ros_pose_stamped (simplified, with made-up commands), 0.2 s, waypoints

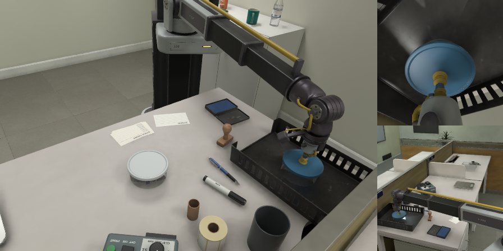R 914 260 47, 0 0 -100, -97 -23 0, 0. Camera 1437 -188 599, -79 15 -60, 14 99 6
pose: {position: {x: 0.9135, y: 0.2603, z: 0.0472}, orientation: {x: -0.783, y: 0.622, z: 0.001, w: 0.001}}
gripper: {position: 0.0000}

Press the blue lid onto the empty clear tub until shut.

pose: {position: {x: 0.9136, y: 0.2603, z: 0.0459}, orientation: {x: -0.783, y: 0.622, z: 0.001, w: 0.001}}
gripper: {position: 0.0400}
